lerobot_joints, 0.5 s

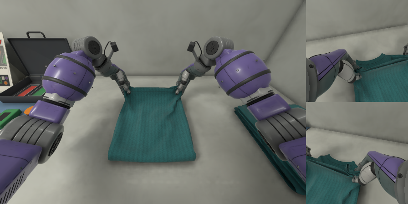R joints 100 24 -38 69 63 -90 41, 653 -108 75, -32 47 -82, 93 1 -36, 1, tips 14 32 125, 21 47 125, 5 49 127, -12 45 120. L joints 96 18 -25 70 52 -96 38, 652 107 74, -32 -47 -82, -93 0 36, 0, tips 15 -36 124, 22 -50 126, 3 -51 126, -12 -45 120. Torso joints 291. Base. Head 0 40. Camera 206 0 383, 77 0 -64, 0 -100 0
{"right_j1.pos": 100.2, "right_j2.pos": 24.3, "right_j3.pos": -37.8, "right_j4.pos": 69.3, "right_j5.pos": 62.9, "right_j6.pos": -89.6, "right_j7.pos": 41.4, "right_grip.pos": 1, "right_thumb_x.pos": 14.2, "right_thumb_y.pos": 31.8, "right_thumb_z.pos": 125.1, "right_index_x.pos": 21.2, "right_index_y.pos": 47.1, "right_index_z.pos": 124.6, "right_middle_x.pos": 5.4, "right_middle_y.pos": 48.9, "right_middle_z.pos": 126.7, "right_ring_x.pos": -11.7, "right_ring_y.pos": 44.5, "right_ring_z.pos": 120.0, "left_j1.pos": 96.1, "left_j2.pos": 18.3, "left_j3.pos": -25.5, "left_j4.pos": 69.5, "left_j5.pos": 52.1, "left_j6.pos": -96.0, "left_j7.pos": 37.5, "left_grip.pos": 0, "left_thumb_x.pos": 15.2, "left_thumb_y.pos": -36.1, "left_thumb_z.pos": 123.9, "left_index_x.pos": 21.7, "left_index_y.pos": -49.9, "left_index_z.pos": 125.6, "left_middle_x.pos": 3.3, "left_middle_y.pos": -50.6, "left_middle_z.pos": 126.4, "left_ring_x.pos": -11.5, "left_ring_y.pos": -45.0, "left_ring_z.pos": 119.6, "t1.pos": 291.5, "forward.pos": 0.0, "left.pos": 0.0, "turn_left.pos": 0.0, "pan.pos": -0.1, "tilt.pos": 40.0}

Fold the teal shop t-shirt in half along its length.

{"right_j1.pos": 100.6, "right_j2.pos": 23.6, "right_j3.pos": -38.2, "right_j4.pos": 67.1, "right_j5.pos": 62.7, "right_j6.pos": -89.4, "right_j7.pos": 40.5, "right_grip.pos": 0, "right_thumb_x.pos": 19.1, "right_thumb_y.pos": 67.5, "right_thumb_z.pos": 109.7, "right_index_x.pos": 18.4, "right_index_y.pos": 29.1, "right_index_z.pos": 115.6, "right_middle_x.pos": 4.9, "right_middle_y.pos": 37.5, "right_middle_z.pos": 120.1, "right_ring_x.pos": -11.4, "right_ring_y.pos": 43.5, "right_ring_z.pos": 120.0, "left_j1.pos": 96.5, "left_j2.pos": 17.8, "left_j3.pos": -25.7, "left_j4.pos": 67.3, "left_j5.pos": 52.0, "left_j6.pos": -95.5, "left_j7.pos": 36.7, "left_grip.pos": 0, "left_thumb_x.pos": 19.1, "left_thumb_y.pos": -65.8, "left_thumb_z.pos": 110.1, "left_index_x.pos": 18.7, "left_index_y.pos": -29.3, "left_index_z.pos": 115.3, "left_middle_x.pos": 5.3, "left_middle_y.pos": -39.1, "left_middle_z.pos": 120.3, "left_ring_x.pos": -11.5, "left_ring_y.pos": -44.8, "left_ring_z.pos": 119.5, "t1.pos": 291.5, "forward.pos": 0.1, "left.pos": 0.0, "turn_left.pos": 0.0, "pan.pos": -0.1, "tilt.pos": 40.0}
